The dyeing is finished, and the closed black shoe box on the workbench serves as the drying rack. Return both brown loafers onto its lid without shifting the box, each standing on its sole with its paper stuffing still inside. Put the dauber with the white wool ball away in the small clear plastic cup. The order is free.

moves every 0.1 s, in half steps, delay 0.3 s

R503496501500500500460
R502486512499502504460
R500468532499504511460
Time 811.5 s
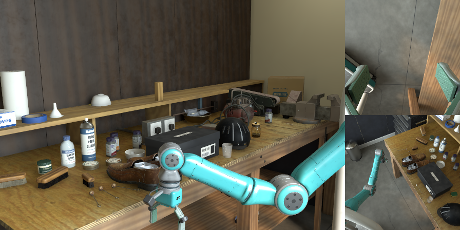C511 R489639511492600499419494558096

R500448552497508518500
R503434568497510522460
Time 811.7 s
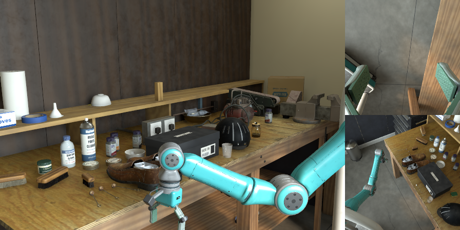C511 R489639511492600499419494558096

R509430575497510524464
R514430577499510523500
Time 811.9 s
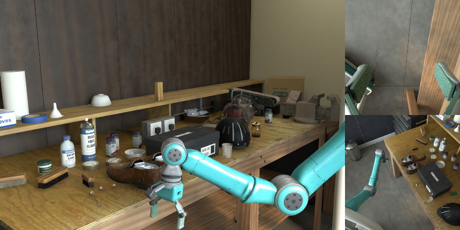C511 R489635515486599498421490560088

R521430577499510523500
R526434576499510521500
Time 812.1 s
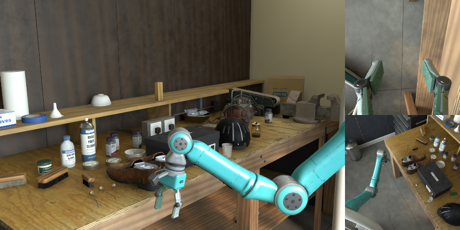C511 R489629521480598498423486562060

R531436576499510521500
R534440579500508521500
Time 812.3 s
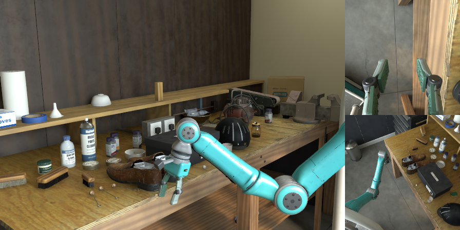C511 R491619532468595498428478566044

R538444580500506519500
R540448579497506518500
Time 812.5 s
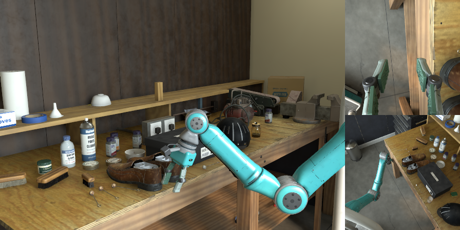C511 R494612540460592499433472569044

R545452580497506518500
R548458583499506517500
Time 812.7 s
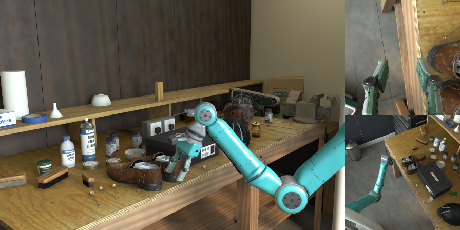C511 R498606549453588500438467571044

R548464585499504515500
R550468585497502511500
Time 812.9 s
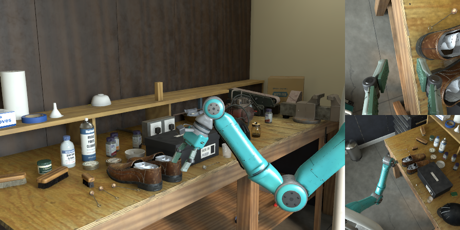C511 R501602556448586500441465572044

R551476587497500509500
R552482588497498509500
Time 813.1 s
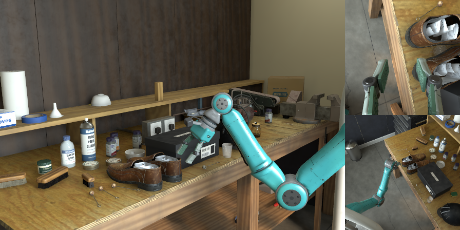C511 R508596568442581500446460574044

R552490588494498508500
R552496588492496507500
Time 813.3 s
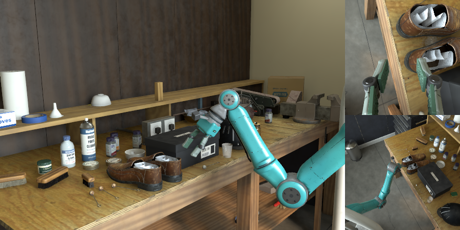C511 R513593577438579500448459575044

R550502589491494505500
R550506589489494504500
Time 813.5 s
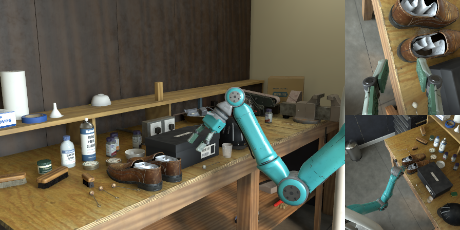C511 R518592587435576498448458575044

R551508587487492504500
R553512586483492506500
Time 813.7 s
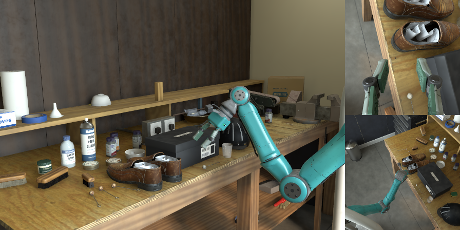C511 R524592597434575494448460575044

R555514585481492506500
R556514583481492506500
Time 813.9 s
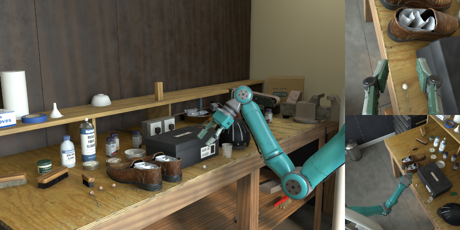C511 R529593607433573489447463576044

R557512578482492508500
R557510572480494511500
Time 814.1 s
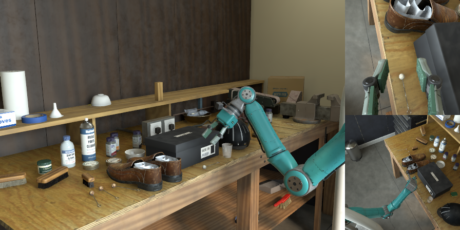C511 R535595617432571481445467577044

R550506557484496509500
R538502538490498507500
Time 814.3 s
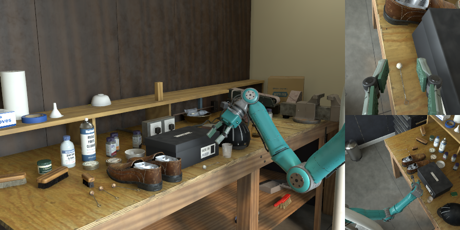C511 R541596626431567474443471577044

R521498520495498504500
R509498508
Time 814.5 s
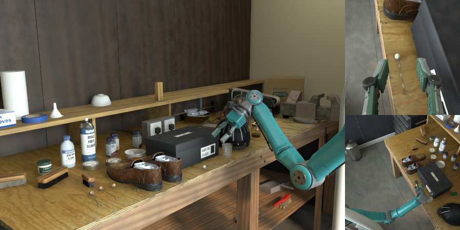C511 R547598634429562468443475578044

R502498499500500500500
hold
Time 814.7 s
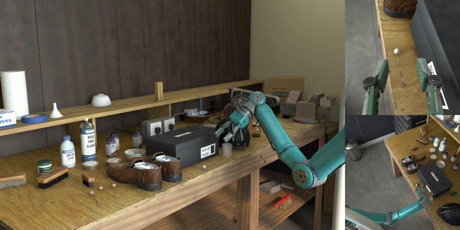C511 R550598637428559465442476578044

hold
hold
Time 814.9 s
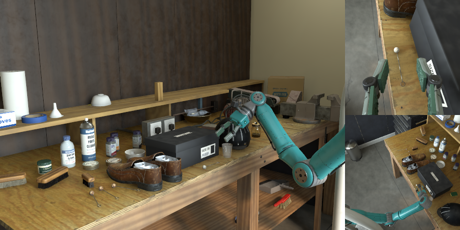C511 R550598638428559464442476578044

hold
R503496497
R503494495
R503496497
hold
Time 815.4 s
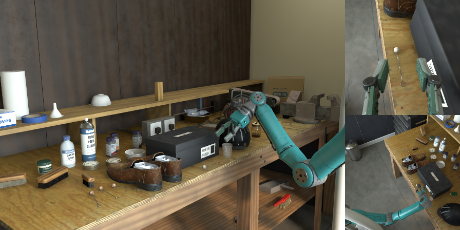C511 R550598638428559465442476578044

hold
R490520501498502492476
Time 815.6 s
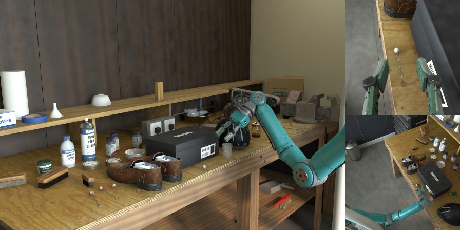C511 R551598637428559465442476578044

R478546505495502485500
R470568505496502480500
R470580505495502477500
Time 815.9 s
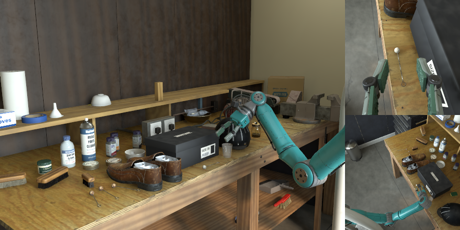C511 R551598637428559465442476578044

R475578502495502477500
R485566499493502479500
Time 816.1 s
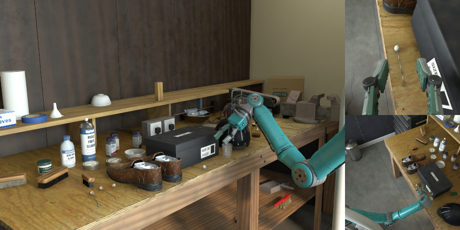C511 R548603638431563464442481579044

R495548497495502485500
R499532498494500489500
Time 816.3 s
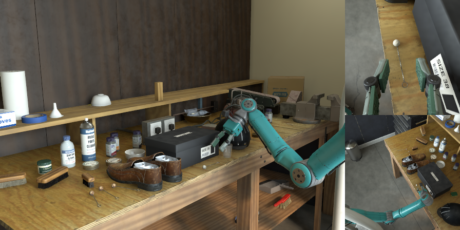C511 R544612639436567463440488579036

R501516497
hold
